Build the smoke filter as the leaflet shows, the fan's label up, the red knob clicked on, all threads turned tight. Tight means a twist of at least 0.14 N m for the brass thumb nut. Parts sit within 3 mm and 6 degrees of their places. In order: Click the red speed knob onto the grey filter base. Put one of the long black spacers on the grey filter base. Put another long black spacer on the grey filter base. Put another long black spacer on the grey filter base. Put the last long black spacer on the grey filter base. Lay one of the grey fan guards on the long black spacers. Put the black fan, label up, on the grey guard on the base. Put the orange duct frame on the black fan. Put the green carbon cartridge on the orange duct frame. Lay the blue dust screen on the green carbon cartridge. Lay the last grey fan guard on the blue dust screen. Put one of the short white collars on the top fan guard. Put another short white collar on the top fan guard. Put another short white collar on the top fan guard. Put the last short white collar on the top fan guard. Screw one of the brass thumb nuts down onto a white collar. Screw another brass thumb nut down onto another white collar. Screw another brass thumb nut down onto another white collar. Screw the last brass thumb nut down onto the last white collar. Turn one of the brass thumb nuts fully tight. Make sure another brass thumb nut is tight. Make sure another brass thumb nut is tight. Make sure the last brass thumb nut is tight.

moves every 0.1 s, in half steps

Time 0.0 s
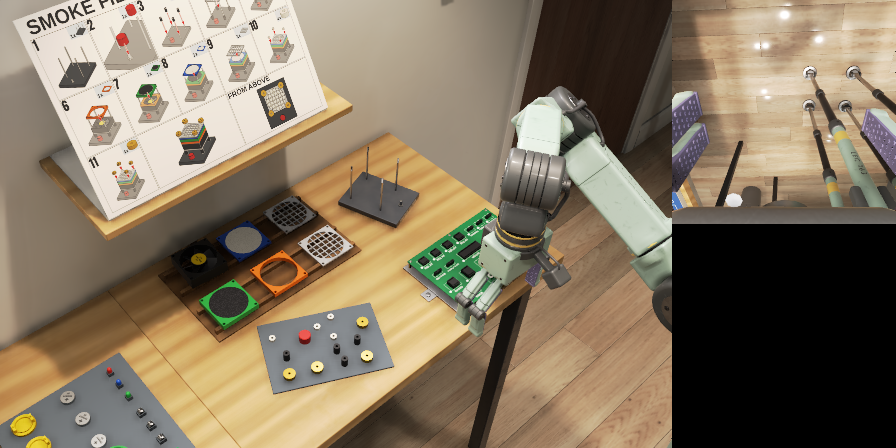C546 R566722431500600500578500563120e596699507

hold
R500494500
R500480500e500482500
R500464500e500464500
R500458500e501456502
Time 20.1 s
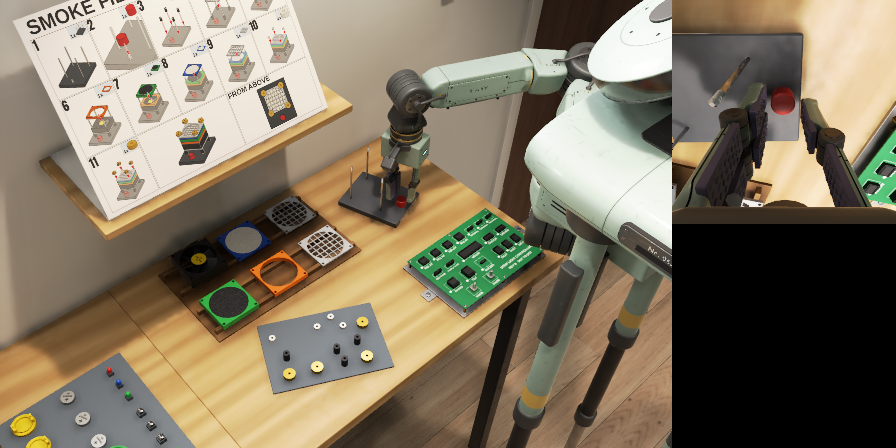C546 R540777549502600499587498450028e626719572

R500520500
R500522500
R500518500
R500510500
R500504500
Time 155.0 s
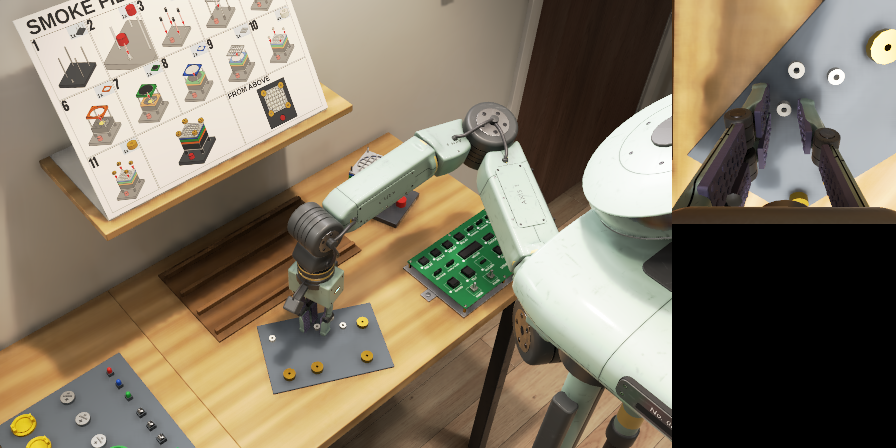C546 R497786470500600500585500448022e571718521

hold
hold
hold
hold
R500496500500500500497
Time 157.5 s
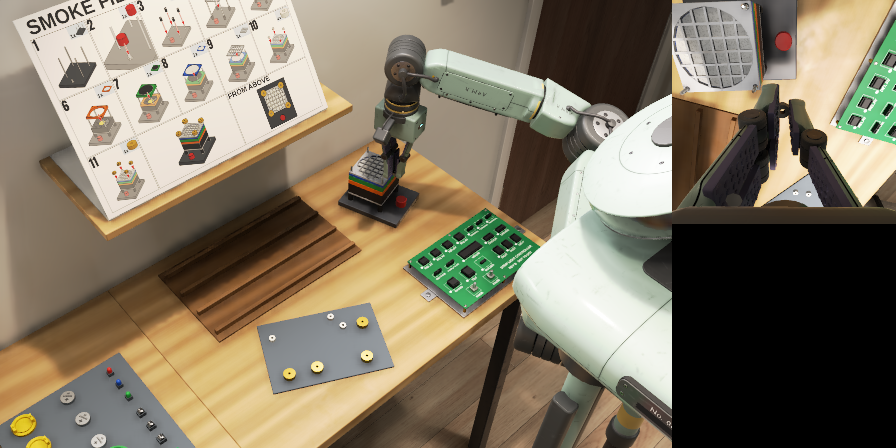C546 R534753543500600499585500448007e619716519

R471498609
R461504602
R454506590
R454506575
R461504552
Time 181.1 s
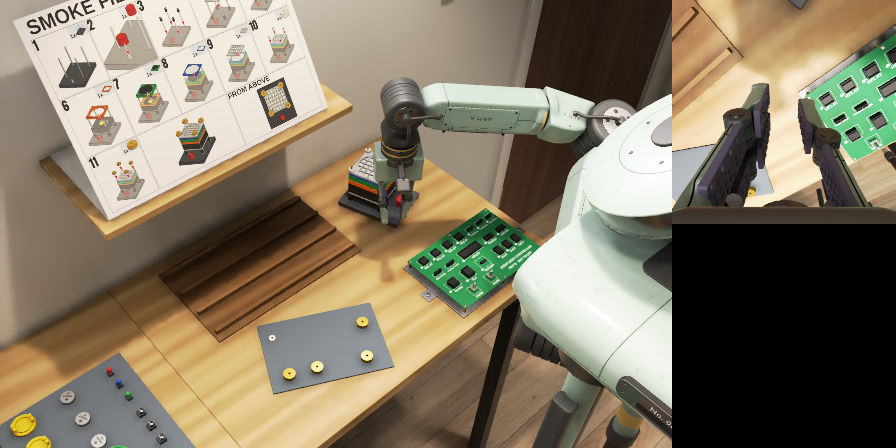C546 R532758512500600501600499506023e622712517

R450524400e448482510
R441524404e426502521
R429526411e406518530
R419526419
R415524424
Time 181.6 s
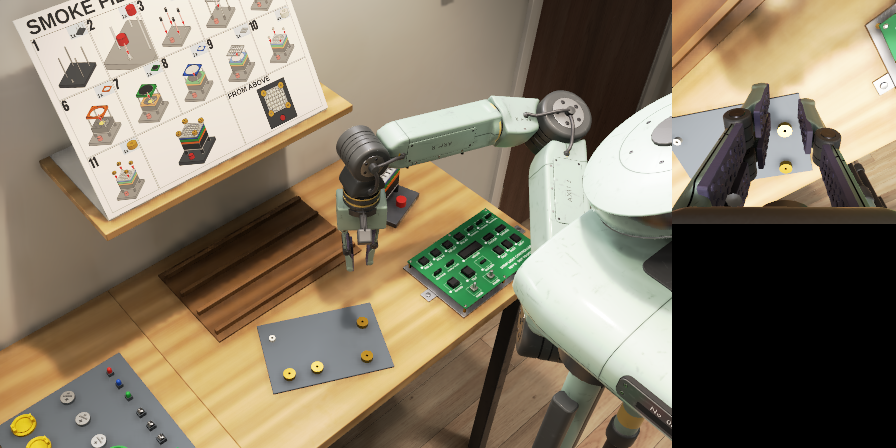C546 R514764489501600501600499506023e601711521

R414524428e385522511
R412524429e382530505
R411528430
R410530432
R408532438
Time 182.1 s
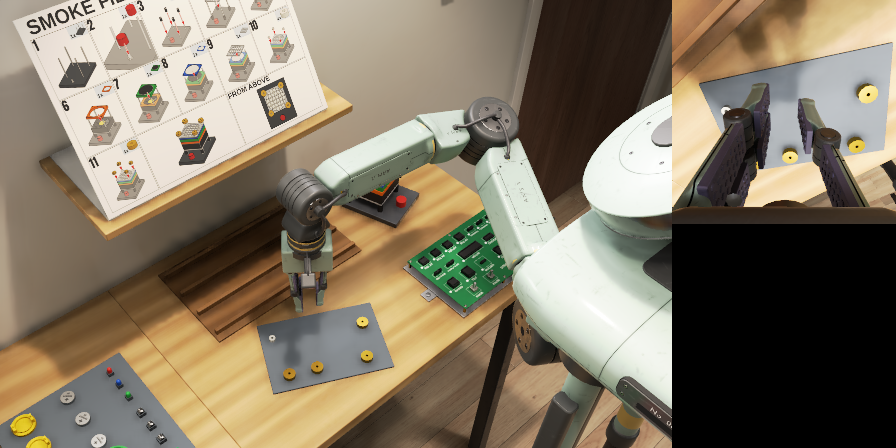C546 R492771471501600500600499506024e570714520

R416534452
R427532462
R448524475
R468516486
R482508495
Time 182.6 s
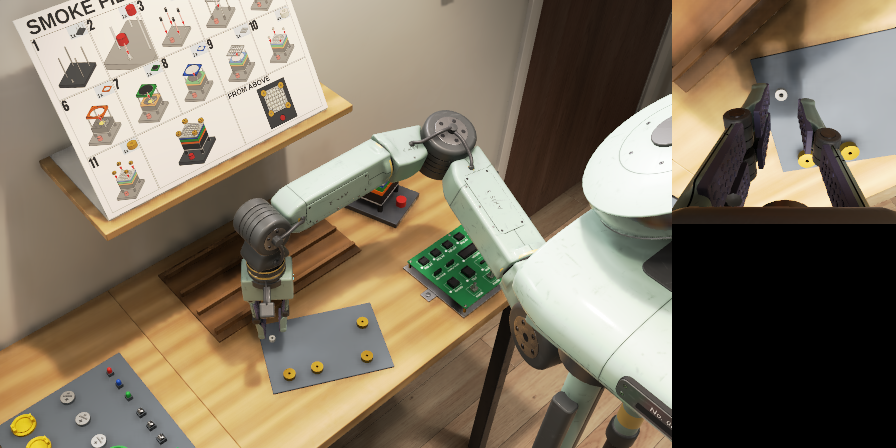C546 R477778463501600500600499506023e552717514

hold
hold
hold
R503512501
R503524501
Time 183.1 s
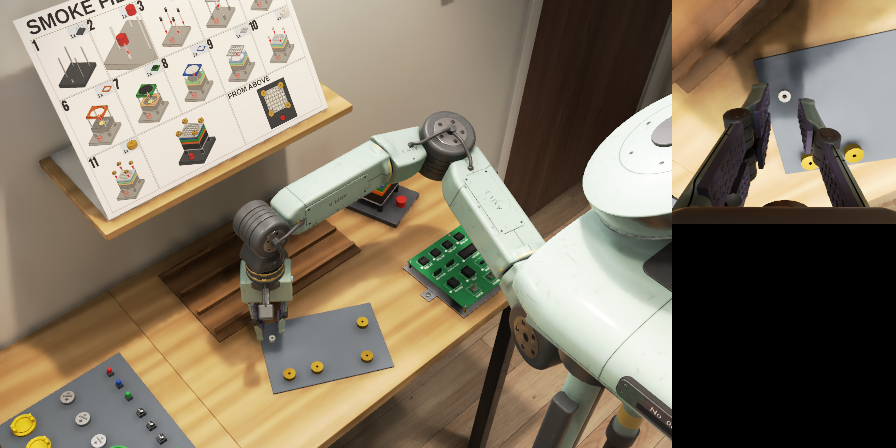C546 R477779463500600500600500506023e552717514

R502530499
R500528500
R500524500
R500518500
R502510499
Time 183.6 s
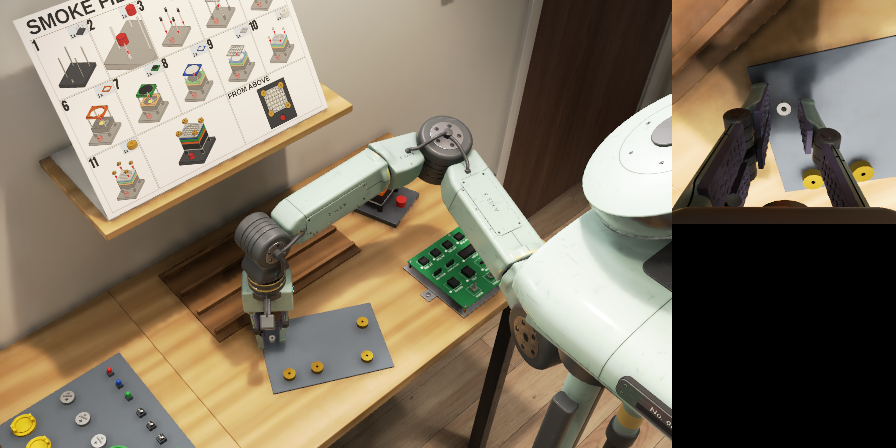C546 R477786463500600500600500506023e551720514

hold
R500500500
R498500501500500500484
hold
hold
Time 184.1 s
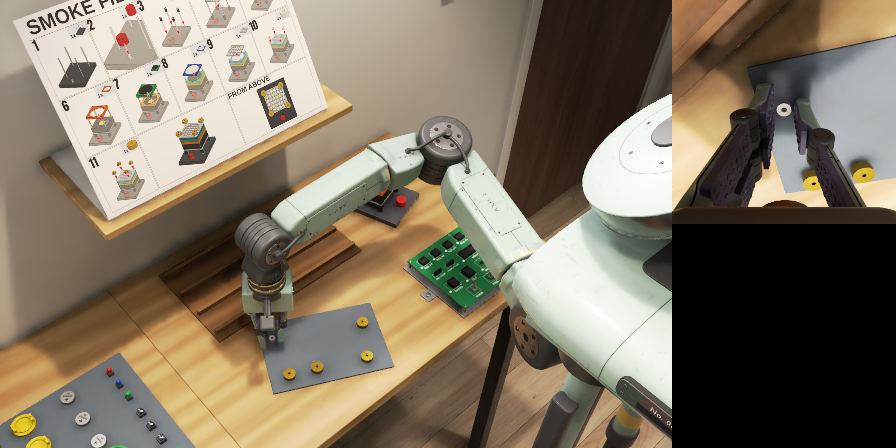C546 R477786463500600500600500506012e551721515

hold
hold
hold
R500498500500500500497
R500482500
R503462501
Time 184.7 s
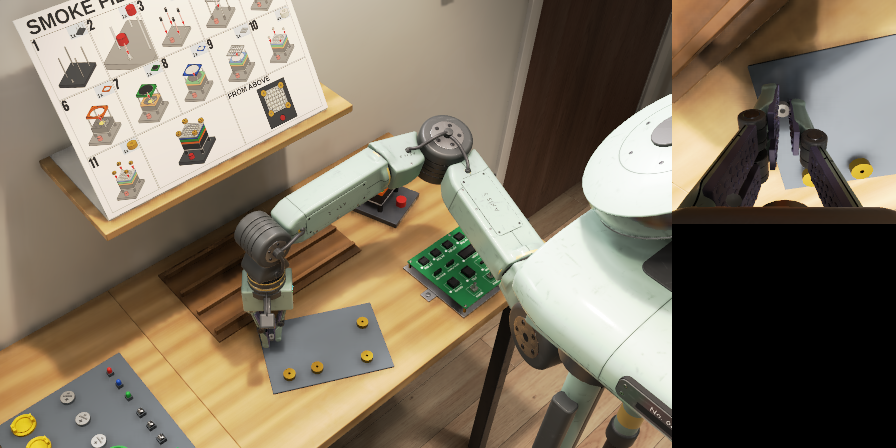C546 R477783463500600500600500506008e551720514

R511440504
R521432508
R540442517
R559458527
R575468542
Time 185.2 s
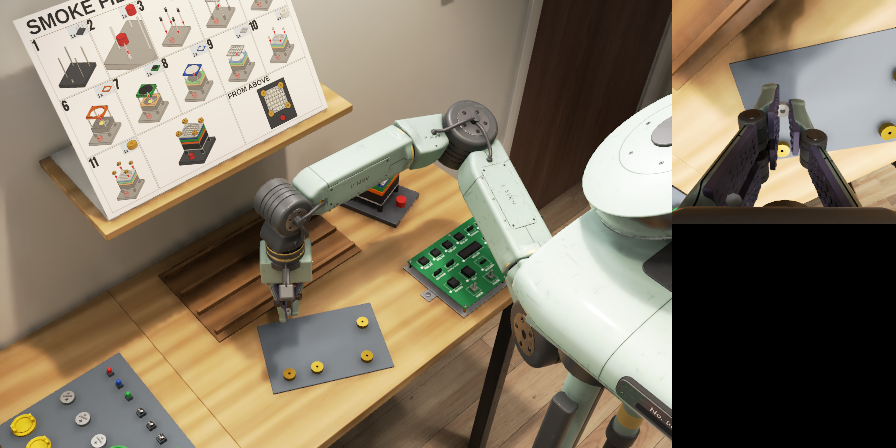C546 R487769467500600500600500506007e560713516

R582470554
R585472561
R582472564
R581472567
R579474571
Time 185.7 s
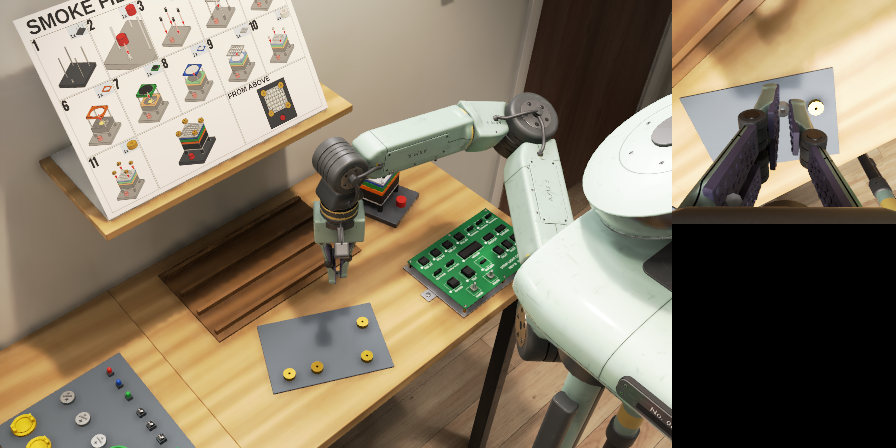C546 R509762484499600500600501506007e587713522

R576474574
R572474576
R569474579
R568476582e585512489
R563482584e584488477
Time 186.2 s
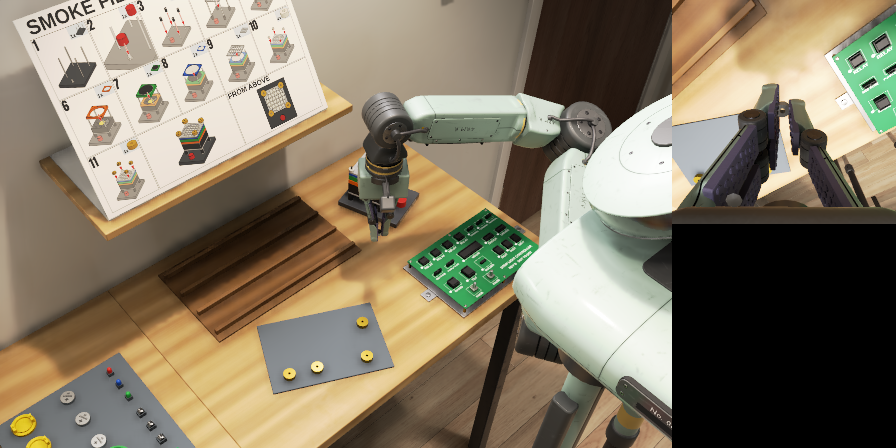C546 R527755504499600500600501506007e611717522

R557486591e572486475
R541490595e545502487
R523496603500500500500e519514498
R503500608e497494499
R485502602e478476499
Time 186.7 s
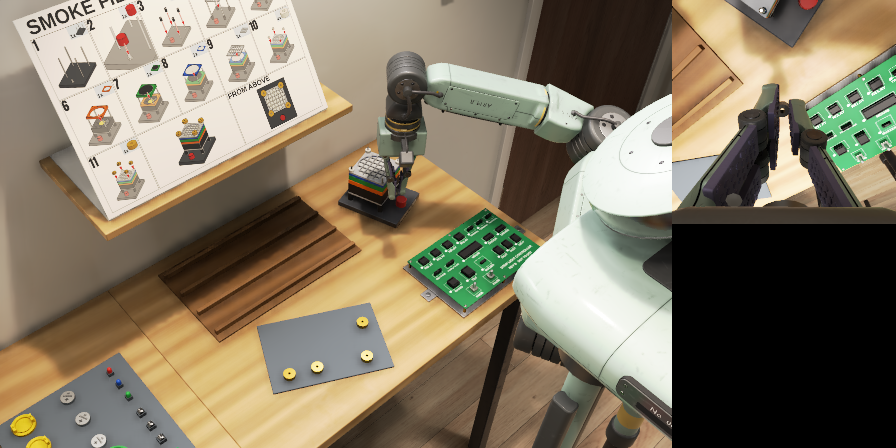C546 R534753530500600499600500506007e621716518

R475502589e465480504
R474504575
R477504553
R484502533
R492502517
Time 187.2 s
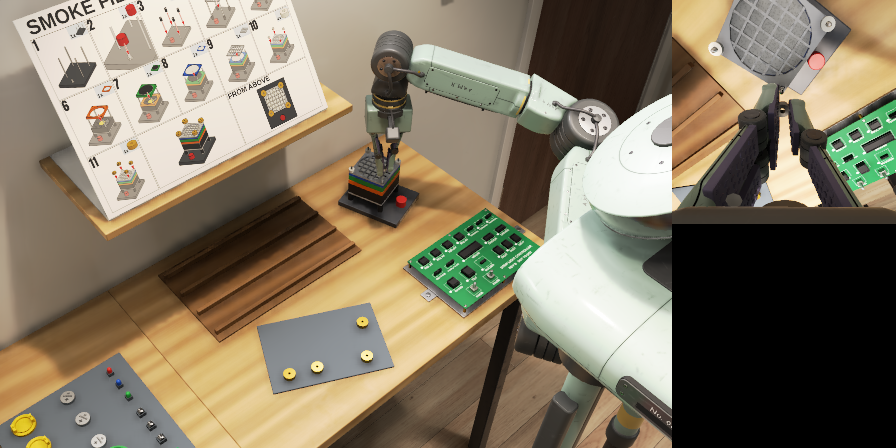C546 R529754545500600499600500506007e614715520

hold
hold
hold
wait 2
R500512500499500498500
R500522500497500499500
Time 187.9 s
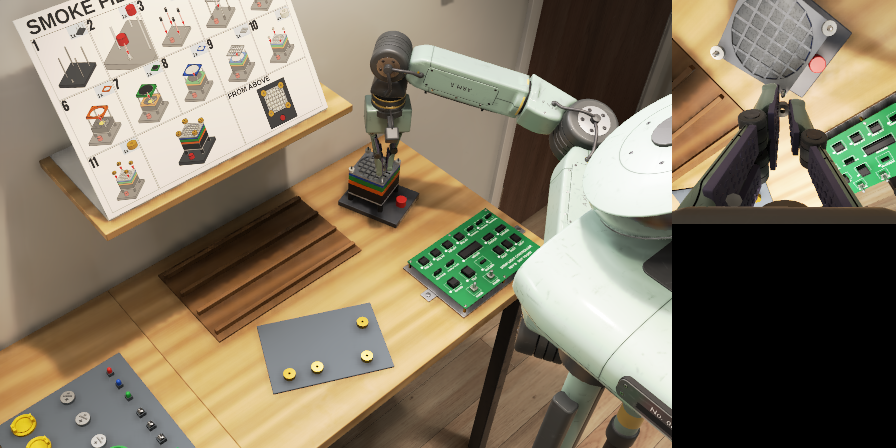C546 R529755545500600500600500506007e613715520

R500526500497500499500
R501522502
R500518500
R500514500
R500512500
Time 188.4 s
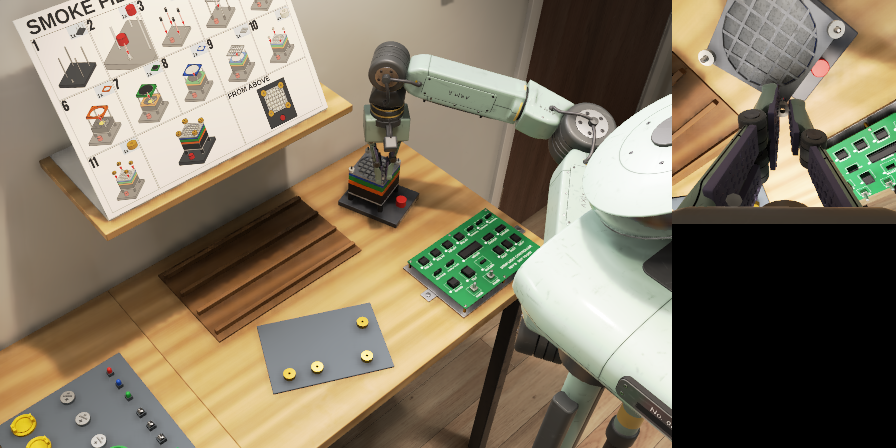C546 R529760545501600499600499506007e614718521

R500512500
R500514500
R500516500
R500512500
hold
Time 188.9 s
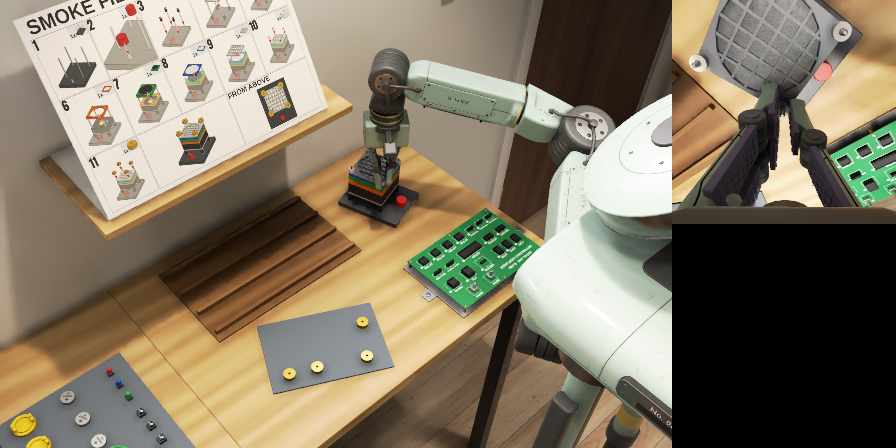C546 R529763545501600499600499506007e614719522

hold
R500502500500500500516
hold
hold
hold
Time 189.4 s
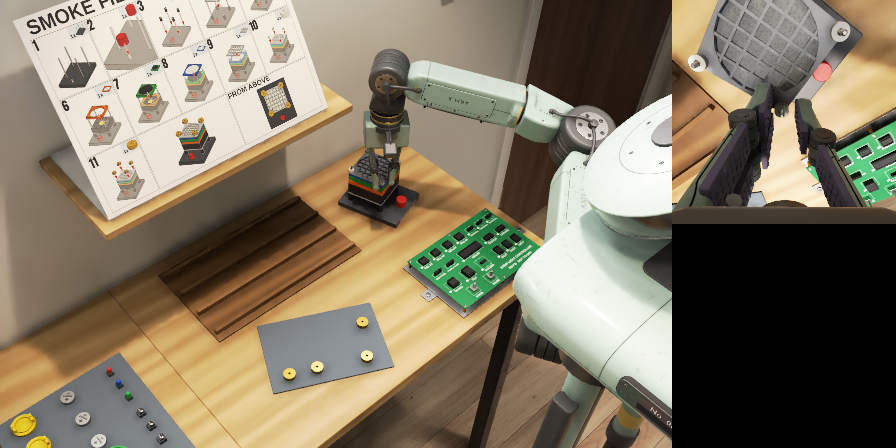C546 R529763545501600499600499506022e614719522

hold
hold
R499490498
R501474497
R505460487500496500510
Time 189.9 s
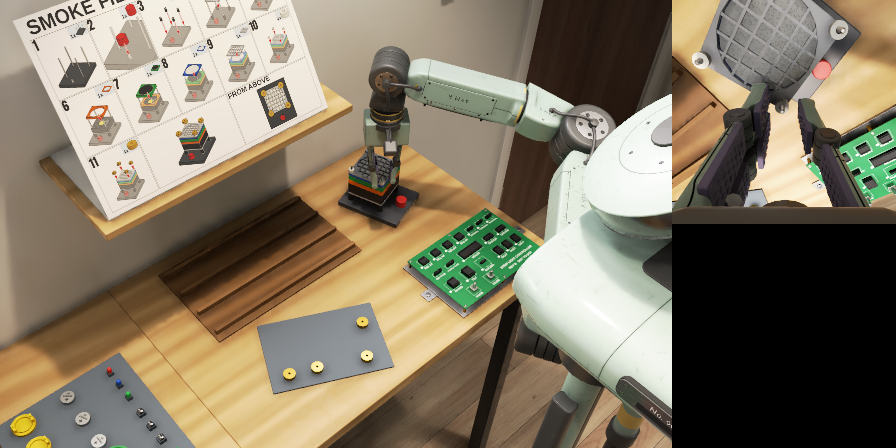C546 R529761545501600499600500506023e614718521

R512458473503494501500
R521468452503488501500
R529482426500482500500
R526494410500480500500
R517500399500478500500
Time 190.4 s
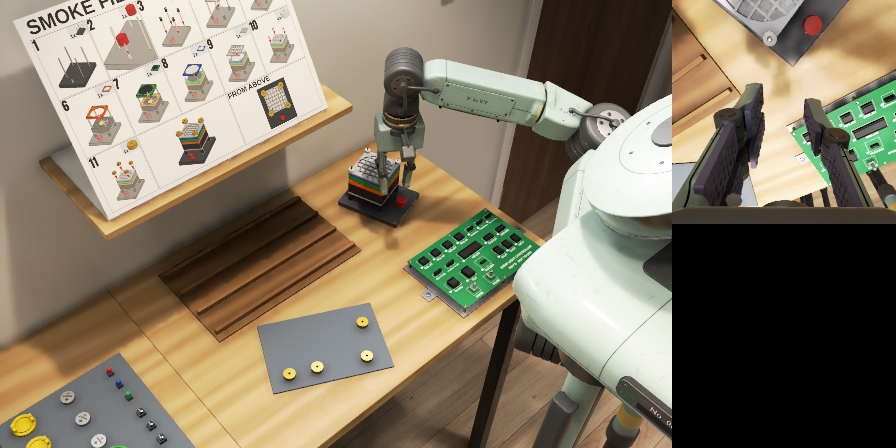C546 R534754530500600501598500518033e621715518

R501508393500476500500
R484518393497476499500
R472530401497478499500
R466538406497478499500
R460546408498476501500e450502515
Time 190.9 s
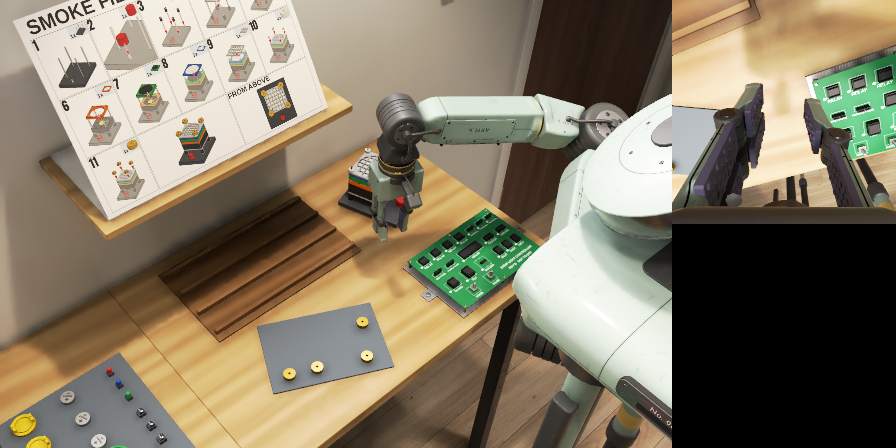C546 R530760504500600501592500538033e618715519

R460550413498478501500
R462552412498478501500
R465552410498478501500
R471546419498480501500
R477540427498480501500
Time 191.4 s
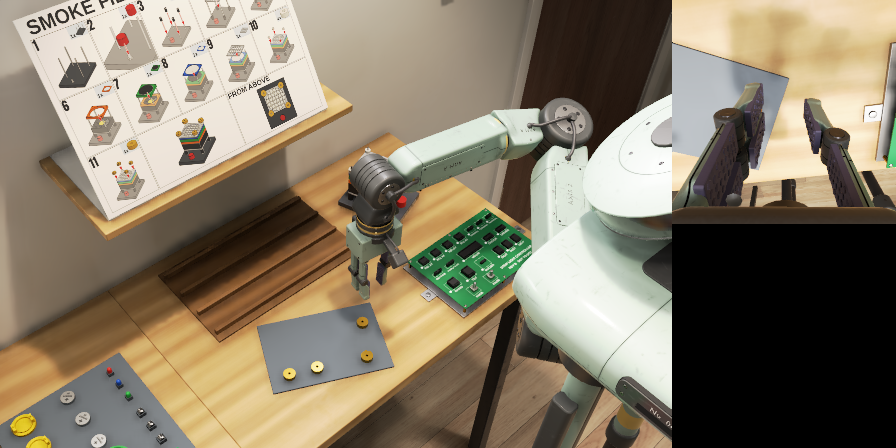C546 R522772483500600501584500554033e601716523

R482532443498484501500
R487522460500490500500
R494512476500494500500
hold
hold
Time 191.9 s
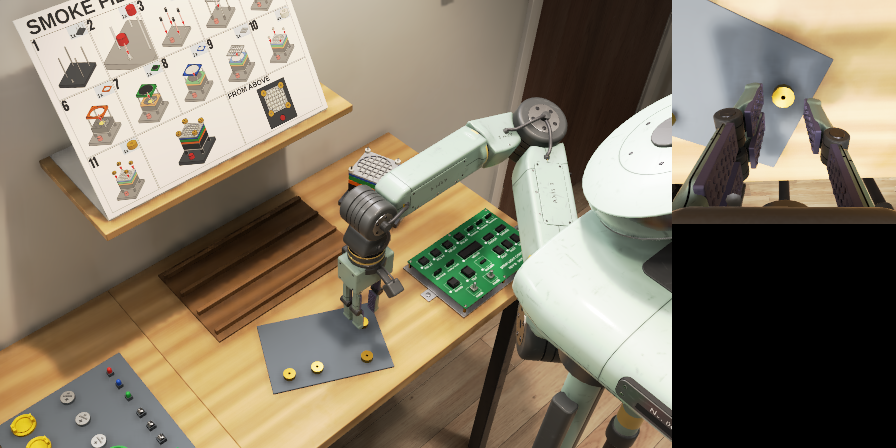C546 R518778472500600501578499563033e592717524

hold
R498510501
R500522500
R500528500
R500526500
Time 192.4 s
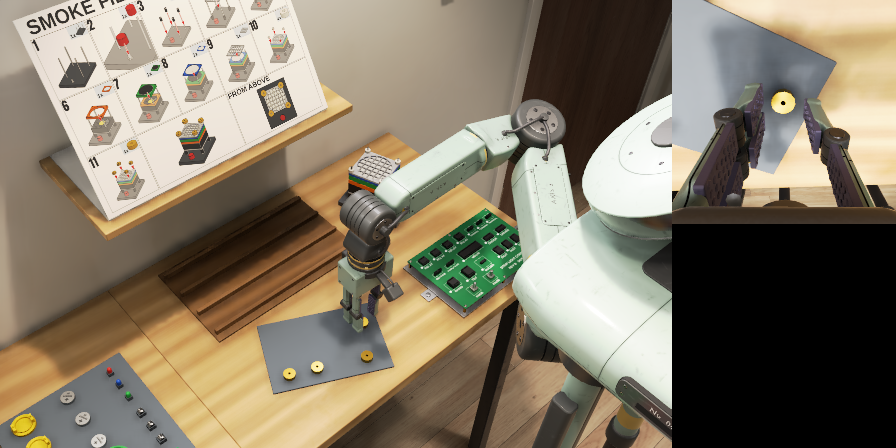C546 R518781472500600500578500563033e592719524

R500522500
R500516500
hold
hold
hold
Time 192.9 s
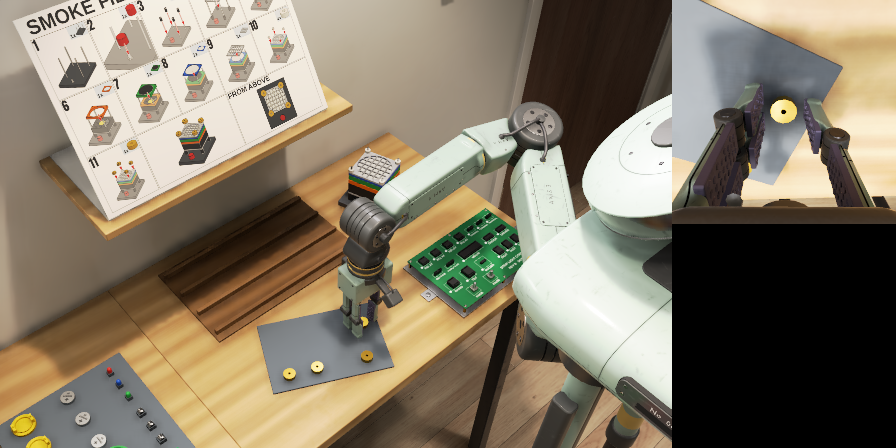C546 R518785472500600500578500563033e592720525

R501500502500500500481
hold
hold
hold
hold
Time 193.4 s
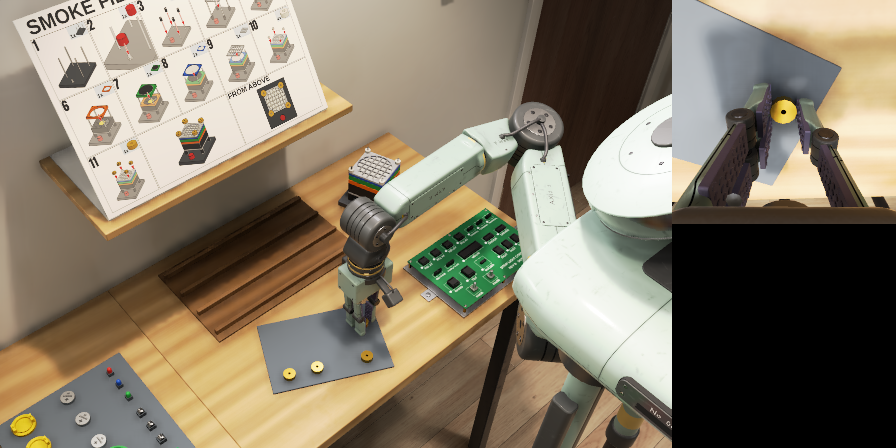C546 R518785472500600500578500563020e592720525

hold
R500490500500500500493
R500472500500500500504
R502450506
R505434515
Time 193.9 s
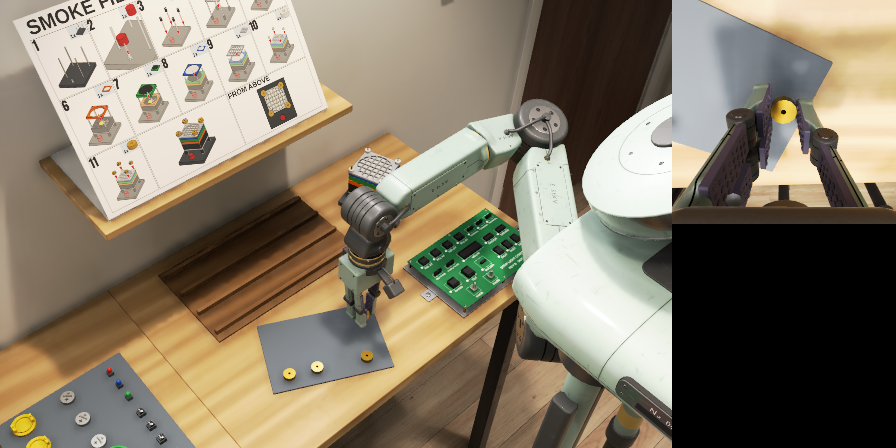C546 R519777473500600500578500563020e593718524

R511434536
R519450559500498500500
R528464579500496500500
R535468591500496500500
R540470596499496498500e570512491
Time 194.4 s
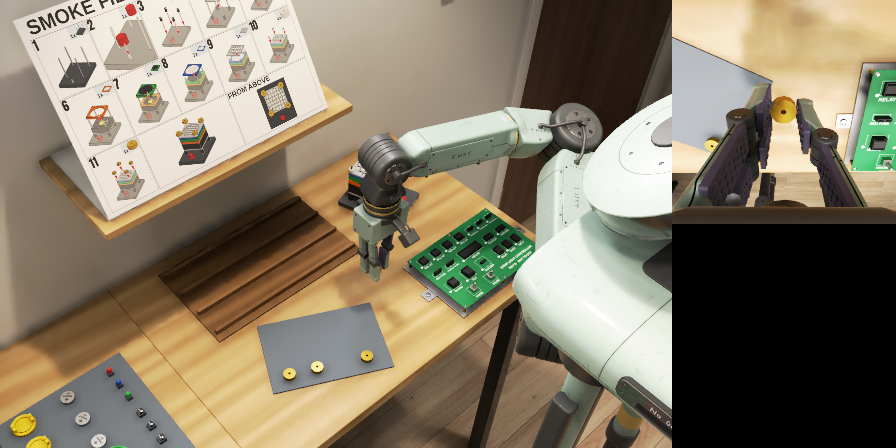C546 R525766491499600499576501565020e608719523

R540470598501496497500
R537470601502496499500e559490481
R531472602502496499500e551474476
R524470605502496499500
R515472605502496499500
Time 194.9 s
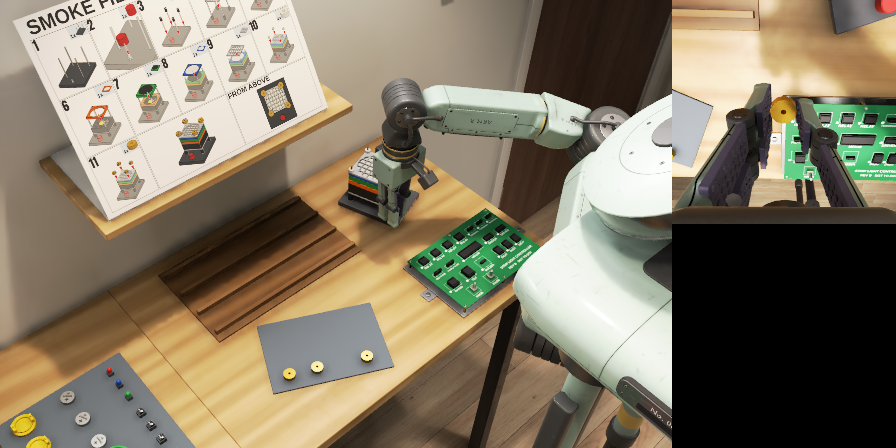C546 R534757518500600499574501567020e621717519

R505474607502496499500
R494476607502496499500
R483480606503496501500
R474486605503496501500
R465494605
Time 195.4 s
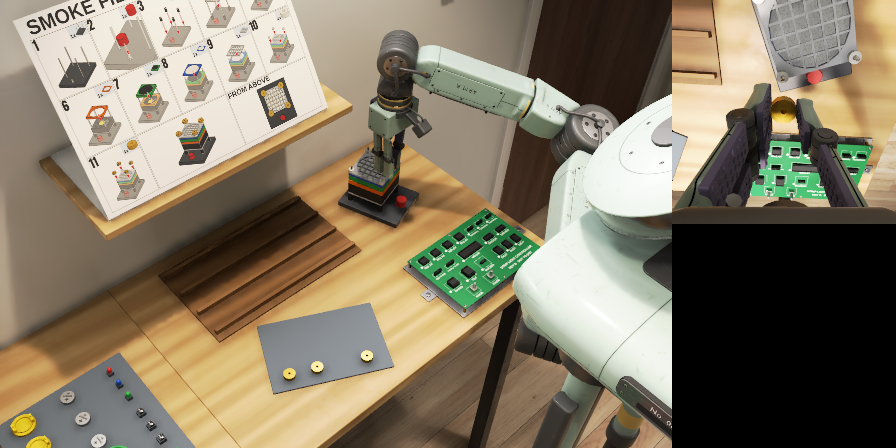C546 R532752543500600499572501570020e615718521

R458500605504496498500
R461504596
R467504584503496501500
R477504567
R483504547
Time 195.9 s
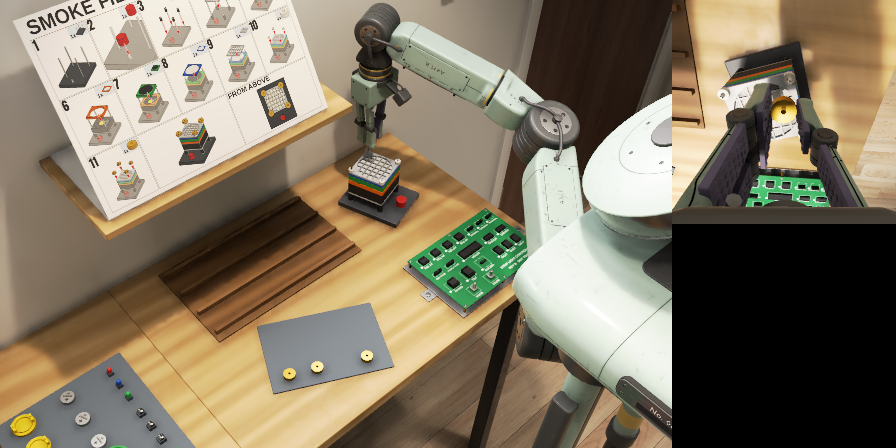C546 R523753567500600499569501572020e598719524

R489502524
R493500509
hold
hold
hold
hold
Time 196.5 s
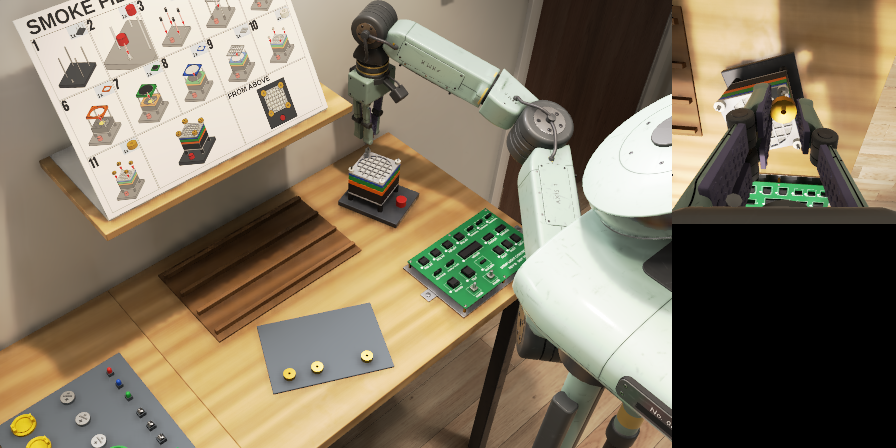C546 R522753569500600500569500572020e596719524

hold
R497502499
hold
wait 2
R500508500502500499500
R500520500504500498500
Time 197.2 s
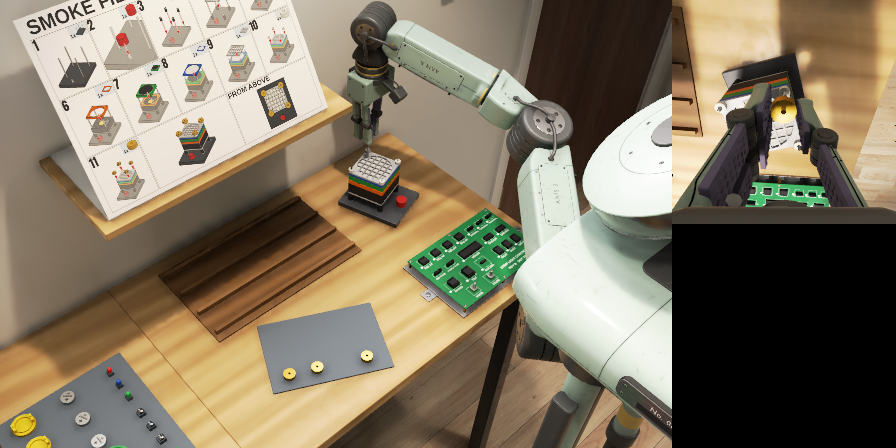C546 R522754569500600500569500572020e596719524

R500524500
R500522500
R501516502
R501512502
R502510499
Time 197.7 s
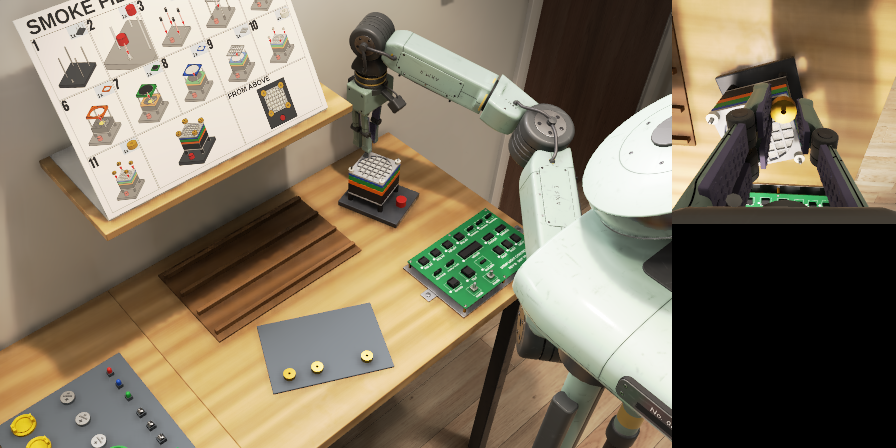C546 R522759569500600501569499572020e597721525

R502508499500504500500
R500506500500528500500
R500504500500556500500
R500500500500584500500
R500500500500604500500
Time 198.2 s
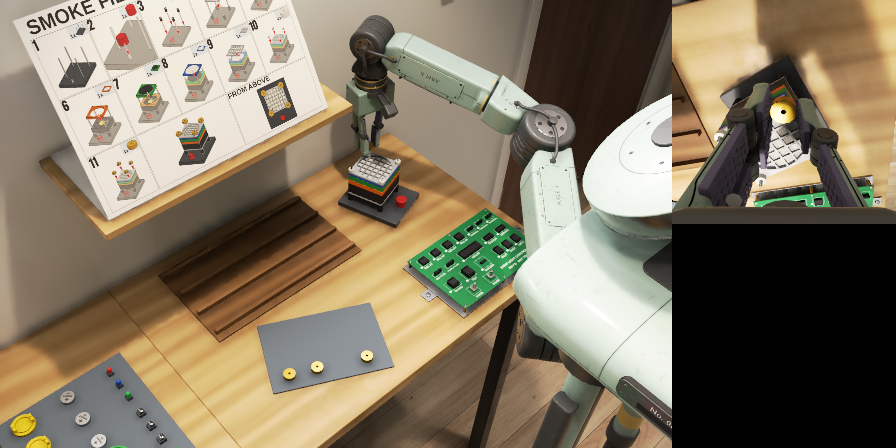C546 R522760569501600501591499542020e597721525

R500500500500612500500
R500500500500614500500
R500500500500616500500
R498500501500616500500
R498500501500614500500
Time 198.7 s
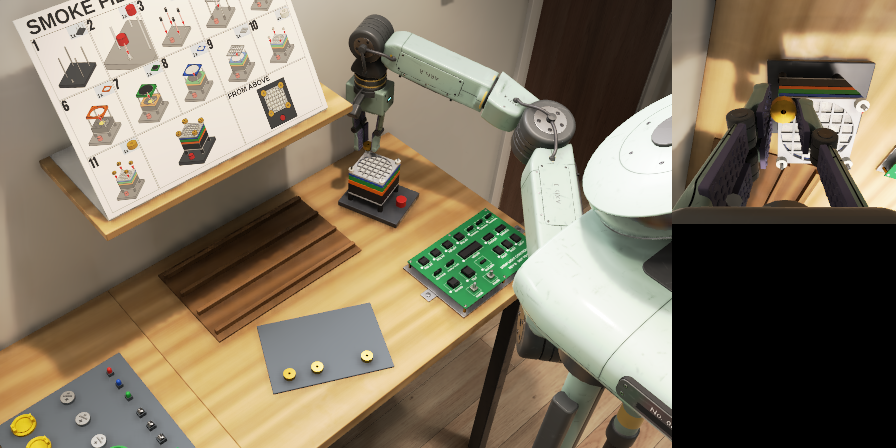C546 R522760569501600500588499453020e597718524

R500500500500614500500
R500500500500616500500
R500500500500614500500
R500500500500616500500
R498500501499616498500e499478492
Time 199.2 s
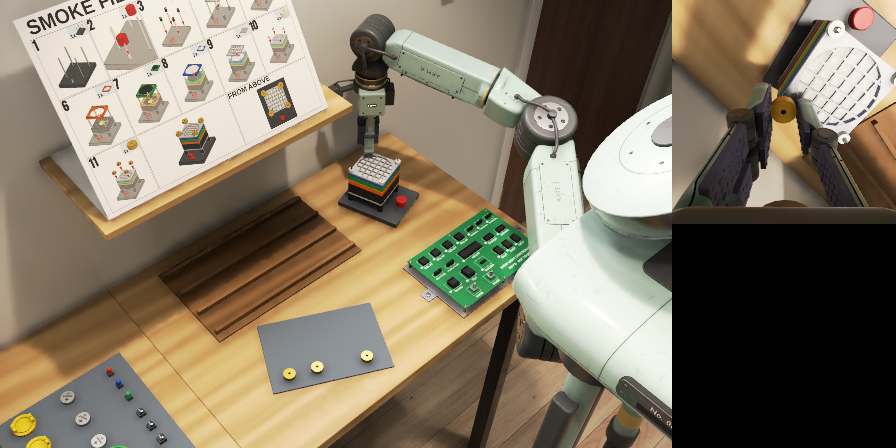C546 R522760569500600499494499400020e597715523

R498500501499616498500
R498500501500614500500
R500500500500616500500
R500500500500616500500
R500500500500618500500e504498498
